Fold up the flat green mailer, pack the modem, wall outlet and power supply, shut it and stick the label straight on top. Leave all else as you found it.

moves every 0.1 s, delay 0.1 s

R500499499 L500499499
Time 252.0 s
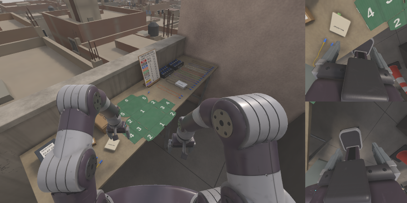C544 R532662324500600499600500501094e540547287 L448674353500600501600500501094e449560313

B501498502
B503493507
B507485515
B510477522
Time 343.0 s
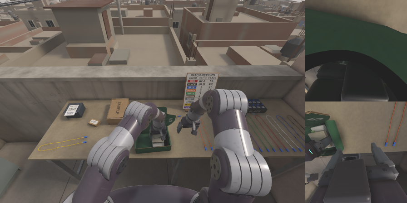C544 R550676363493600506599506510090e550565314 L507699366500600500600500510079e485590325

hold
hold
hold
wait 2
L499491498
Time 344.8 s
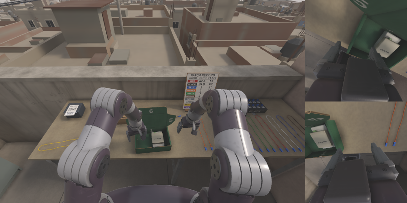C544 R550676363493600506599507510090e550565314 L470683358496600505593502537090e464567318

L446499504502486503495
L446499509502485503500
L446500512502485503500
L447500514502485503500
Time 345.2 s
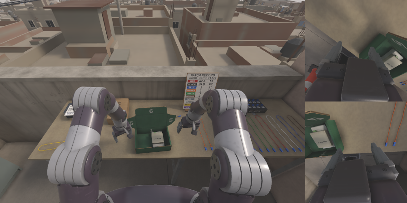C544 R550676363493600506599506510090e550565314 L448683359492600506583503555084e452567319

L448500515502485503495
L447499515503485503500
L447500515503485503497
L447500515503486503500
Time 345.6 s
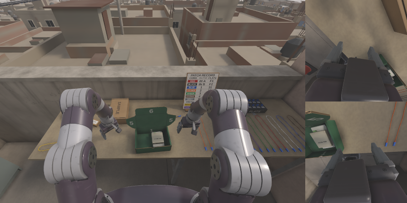C544 R550676363493600506599506510090e550565314 L426683365488599507570503572079e440570321

L448500516503486503500
L447499516503485503500
L447499515503485503495
L447499515503485503500
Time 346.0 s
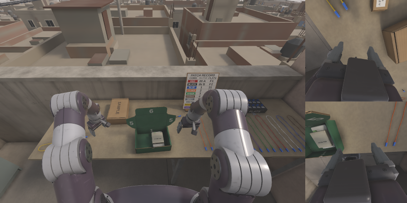C544 R550676363493600506599506510090e550565314 L405683372484598507553502585076e429576323

L448500514502486503500
L451500513502486503500
L456500512502487503496
L467500510502490502500
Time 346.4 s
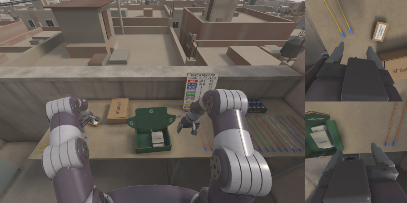C544 R550676363493600506599506510090e551565314 L383683378479598506534501594071e419585325

L477499506502494502500
L488499503
L496499501501499501500
hold
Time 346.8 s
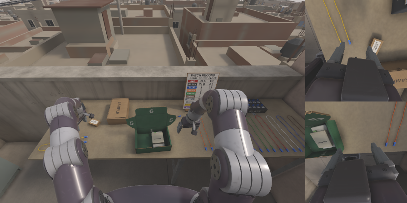C544 R550676363493600506599506510090e551565314 L373683381477597506525500597067e415591325

L501499499
B501501499
B508505490
B520512476
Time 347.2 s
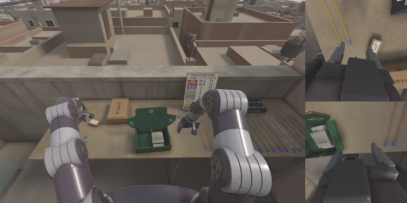C544 R550676363493600506599506510090e550565314 L373683381477597506524500597067e415592326

B529517465
B529516466
B520511477
hold
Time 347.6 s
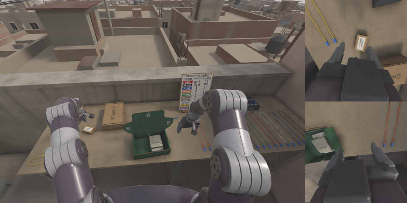C544 R550676363493600506599506510090e551566313 L373683381477597506524500597067e415592325

hold
hold
hold
hold
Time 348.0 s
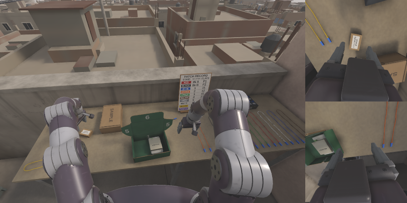C544 R550675363493600507599506510090e550565314 L373682381476597507524499597067e414591326

hold
hold
hold
hold
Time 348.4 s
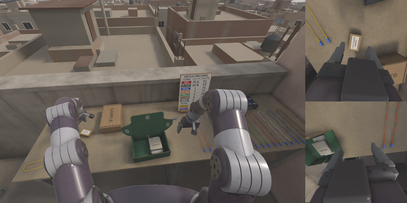C544 R550676362493600506599506510090e551565313 L373683381477597506524500597067e415592325

hold
L500506499
L500514498500499500500
L499521496
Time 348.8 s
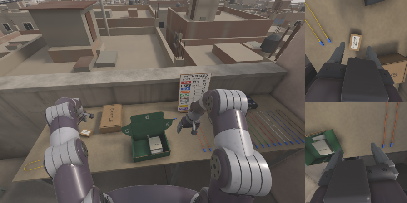C544 R550676363493600506599506510090e550565314 L373684381477597506524500597067e414592326

L499524495500499500500
L500526496
L500526498
L500525499
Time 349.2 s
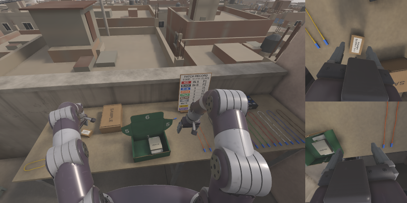C544 R550676363493600506599506510090e551565314 L372694380477597505523500597067e413599327

L501524499
L501521499
L501516499
L500508499
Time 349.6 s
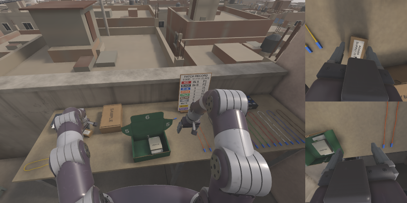C544 R550676363493600506599506510090e551565314 L372705380477597505523500597067e413608328

hold
hold
L501498499500500501497
hold
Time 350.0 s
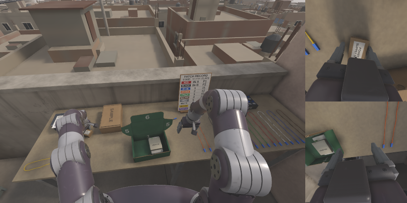C544 R550676363493600506599506510090e551565314 L372707380477597505523500597067e413610328

L501499499500500500497
hold
L501499499500500500497
hold
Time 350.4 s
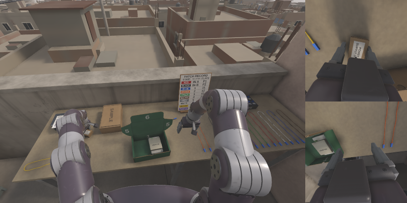C544 R550676363493600506599506510090e550565314 L372707380476597505523500597062e413610328

L501498499500500500497
hold
L500499499501500500497
hold
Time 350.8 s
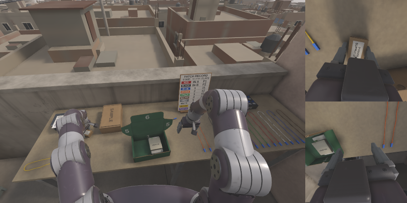C544 R550676363493600506599506510090e550565314 L372707380476597505523500597056e413610328

L501499498500500500497
L501498498
L501498499500500500497
hold
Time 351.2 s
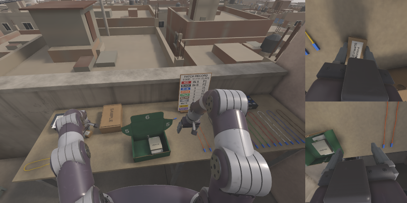C544 R550676363493600506599506510090e551565314 L372707380477597506523500597049e413610328

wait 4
L501498499
L502497499
hold
hold
hold
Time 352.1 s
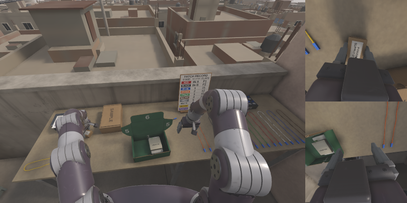C544 R550676363493600506599506510090e551565314 L372707380476597506523500597049e413609328

L500491498500501500500
L501480498500503500500
L501466498500506500500
L503456496500509500500
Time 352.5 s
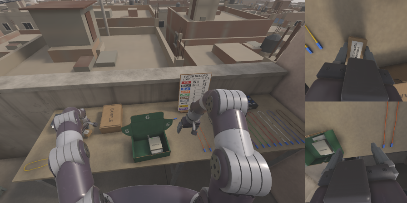C544 R550676363493600506599506510090e551565313 L373702380477597506526500597049e413606327

L512453491500512500500
L524457486500515500500
L537472480499517500500
L546487475499517499500
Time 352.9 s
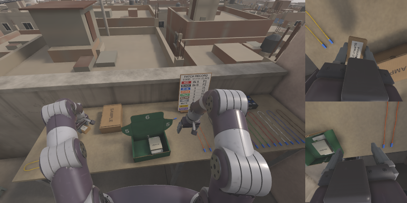C544 R550676363493600506599506510090e551565314 L379684376478597511543500590049e416587323

L551496473500517498500
L552498473502518496500
L552499473502518495500
L552499473502518494500
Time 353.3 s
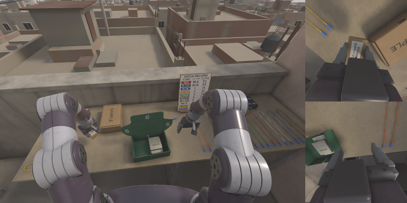C544 R550676363493600506599506510090e550565314 L399683365484597518565497576049e424573317

L551498472501518496500
L551498473500517499500
L552499475500517500500
L554499477500517500500
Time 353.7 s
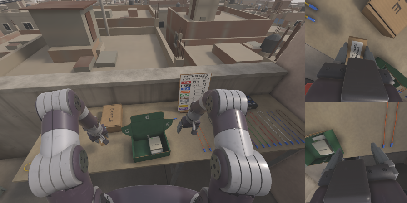C544 R550676363493600506599506510090e550565314 L420683355492597522582494557049e433565313

L555499481499517500500
L558499487499517500500
L560500494500517500500
Re500500502 L561501499500517500500e535503496
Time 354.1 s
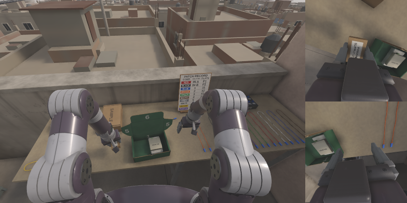C544 R550676363493600506599506510090e550565314 L442682348498597523593494536049e444562310

L561501505500516500500e535504501
L560500508500516499500
L557500509500515499500
L551501508499514499500
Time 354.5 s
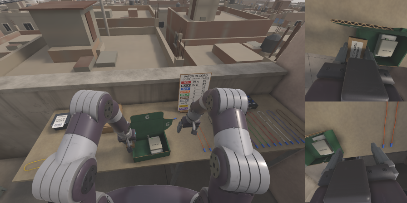C544 R550675363493600506599506510090e550565315 L466682352503597523599494513049e458563310

L540500507500511499500
L528500504500507499500
L516500501500504499500
hold
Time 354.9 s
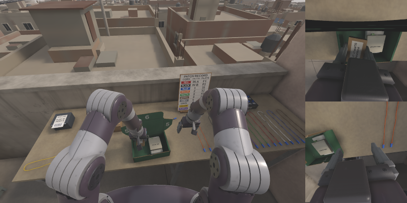C544 R550676363493600506599506510090e550565314 L480682354506597522600493500049e466564312

hold
hold
hold
hold
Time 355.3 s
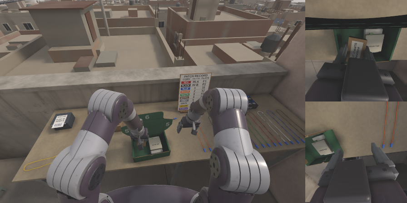C544 R550676363493600506599506510090e550565314 L481682354507597521600493499049e467565312

L499499500
hold
L499500499
hold
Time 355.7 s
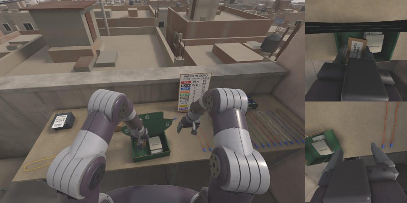C544 R550676363493600506599506510090e550565314 L481683355507597521600493499049e467565312

hold
hold
B498497505
B491487519
B482475537
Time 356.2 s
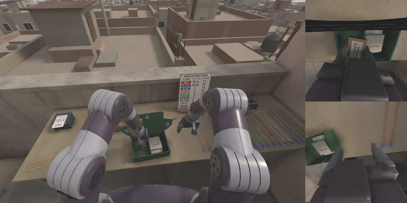C544 R550676363493600506599506510090e550565314 L481683354507597521600493499049e467565312

B476466550
L504496496501500501500 B475464553
B478469546
B486480530
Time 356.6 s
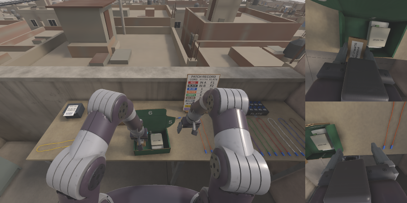C544 R550675363493600506599506510090e550564315 L481682354507597522600493499049e467565312

hold
hold
hold
hold
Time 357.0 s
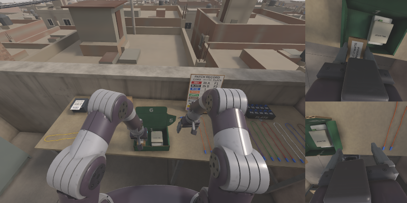C544 R549676363493600506599506510090e549565315 L480683355507597522600493499049e466565312

hold
hold
hold
L499500500
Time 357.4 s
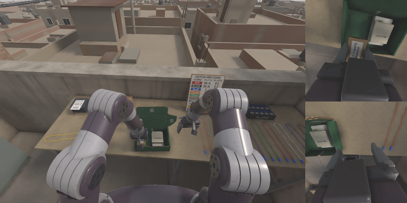C544 R550675363493600506599506510090e550565315 L481682355507597522600493499049e467565312

hold
hold
L501501505501500501500
L502503513501499502500
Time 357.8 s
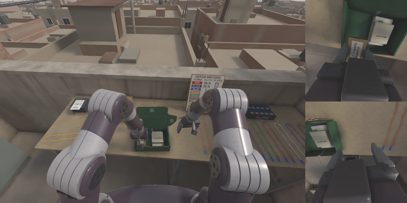C544 R550676363493600506599506510090e550565314 L481683354507597522600493499049e467565312

L504507522501499504500
L505511526502499505500
L503518520502499504500
L501525510
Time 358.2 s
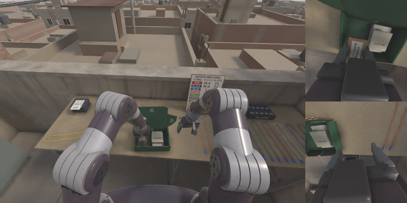C544 R550676363493600506599506510090e550565314 L483686363502597523600498500049e470571316

L500529503
L500530500
L499525498
L499519498
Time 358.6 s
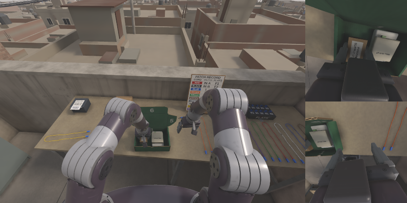C544 R550676363493600506599506510090e550565314 L483698366500597524600500501049e472581320

L500514499
L500512499501499500510
hold
L499501498500500500500
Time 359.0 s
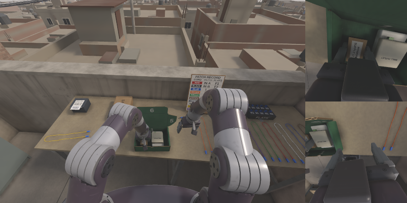C544 R550676363493600506599506510090e550565314 L483705366500597524600500501059e472588321

hold
hold
hold
L500491499498500500500
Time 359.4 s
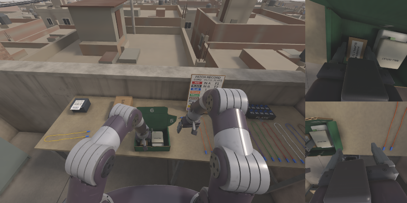C544 R550676363493600506599506510090e550565314 L483706366500597524600500501059e472589321

L499481499494500500500
L499470498490500500500
L499461496487501500495
R499497499500497500500 L494454493487504499500
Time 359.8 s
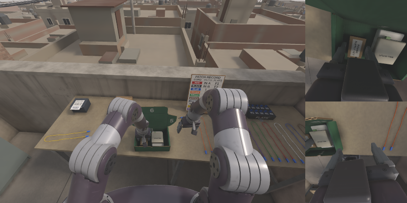C544 R550676363493600506599506510090e550565314 L483699366499599517600500502059e472582324

R498494499501494500500 L486452491489509499487
R496491500501490499500 L476459490494514498500
R495489500501487499500 L469468489499517498493
R495487501502484499500 L467473491501518498500
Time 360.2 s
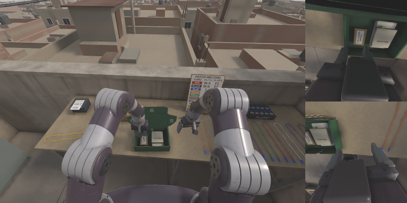C544 R549674363493600506598506518090e550564314 L477680363502600503599498490045e465569319

R495486501502482500500 L470476494502519498500
R495486501502481500500 L473479499502519498500
R495485502502481499500 L476481503502519499500
R495485502502482499500 L477482506502519500500
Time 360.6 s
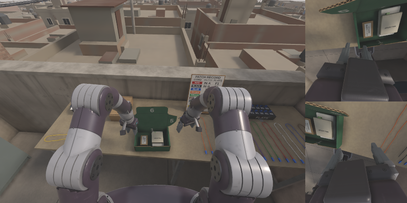C544 R547669364491599507590505542090e549561311 L465670361506600505593496463038e456560314

R495486501502482500500 L478483507503519500500
R495486501501482500500 L479483508503519500500
R495486501502482499495 L480483508503519500500
R495488504503482499500 L483485509503519499500
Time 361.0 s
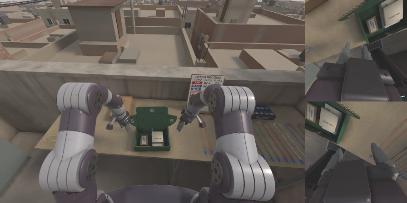C544 R545663365490599507576503565090e548559309 L456663364508599506579497439038e451557311

R496490506503481500490 L487488510503519499500
R496493510504482501500 L493491512504518499500
R497495513505482501490 L498494514505518499497
R497496515505482501500 L501495515506518499500
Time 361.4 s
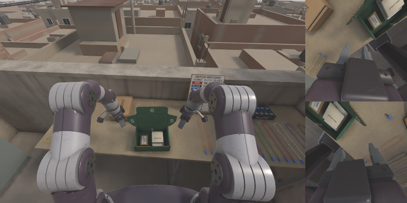C544 R543659368488599509555499583075e548558309 L450658369512599508559500420038e447557311

R497495515505483501489 L503495516506518499500
R496496514505483502500 L504496515506518499500
R497496514505482502490 L504496515506518498500
R497495515506482501500 L503496515505518498500
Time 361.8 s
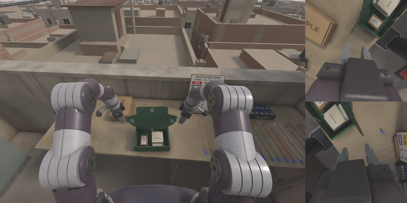C544 R542657374483598512532494595054e548560311 L451656375516598513536506407035e446559313

R496496515506483501490 L503497515505518498497
R494500513504484501500 L505500514505517499500
R492507511502486502496 L508504512503515499495
R489517507498491501500 L511515508498510499500
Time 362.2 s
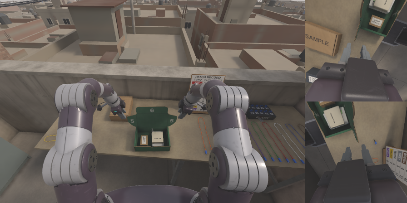C544 R540656381478597514507487599034e549563315 L453656382522597514511512401032e445562316

R486524503494496501500 L514525504494505499500
R487524501493499500500 L513525500494501499500
R490518499495500500500 L510519499495500500500
R495509498 L505509498
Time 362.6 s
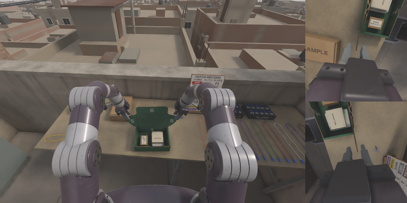C544 R535665383476597505499494600030e547571322 L458664384524597506501506400030e447570323

L502502498499499500497
R500499498 L500499498500499499497
R500499499500500500483
L500499499500500500486
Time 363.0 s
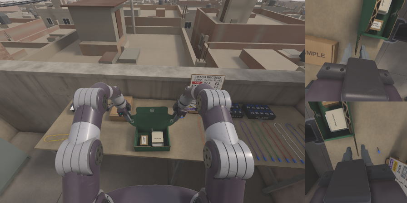C544 R533668383476597503499496600030e547573323 L459667385524597504502503400027e448572325

hold
hold
hold
hold
hold
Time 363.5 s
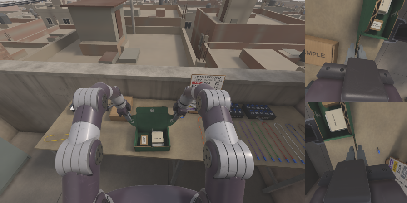C544 R533668383476597503499496600013e547573323 L459667384524597504502503400013e448572325

R500499499500500500496 L500499499501500500495
hold
R500499498500500500497
L500499499500500500497
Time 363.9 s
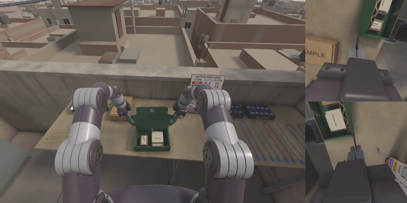C544 R533668383476597503499497600003e547573323 L459667384524597504502504400007e448572324

R500499499500500500497
hold
hold
R500499499501503500504 L500499498499497500497
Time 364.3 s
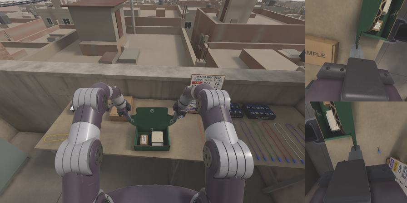C544 R533668383476597502499497600002e547573323 L459667385524597504502504400002e448572325

R500499497500506500500 L500499497499494500500
R500499496500510500500 L501499495499490501500
R499499495499514500500 L501499494498486501504
R499499493498517499500 L502499493497484501500
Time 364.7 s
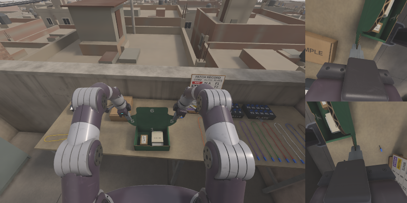C544 R534668382476597504509498600002e547572323 L460667384524597506512503401002e448571324

R499499493498518499500 L502499493497482501500
R498499492499519499500 L503499492498481501500
R497499492500519499500 L503499492499481501500
R497499492500519499500 L504499491499481501500
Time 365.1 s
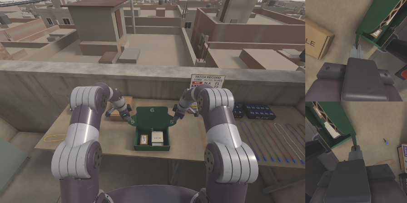C544 R533668379479597508536500593003e546569320 L460667381521597509538500407002e449568322

R496499492499519499500 L504499492499481501500
R496499493499519499500 L504499493499481501500
R495499493500518499500 L505500493499481501500
R495499493500518499500 L505500493499481501500
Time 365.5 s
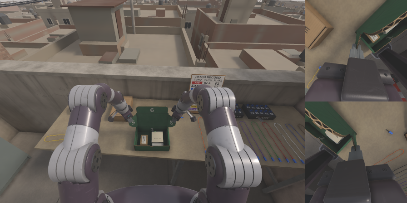C544 R531668377483598513560500580003e544566317 L462667379517597514562500421002e451565319

R494499493499519499500 L505500493498482501500
R494499494499519499500 L506500494498482501500
R494499495499518500500 L506500494499482501500
R493499495499518500500 L506500494499482501500
